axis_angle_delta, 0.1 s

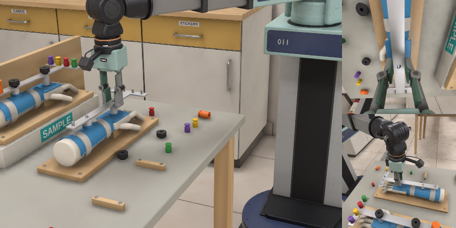R 670 -359 86, -2 0 -100, 0 -100 0, 21. Camera 1678 291 516, -84 -41 -37, -43 90 -2

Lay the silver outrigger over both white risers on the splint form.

position: 0.0 0.0 0.0; gripper: 3.2
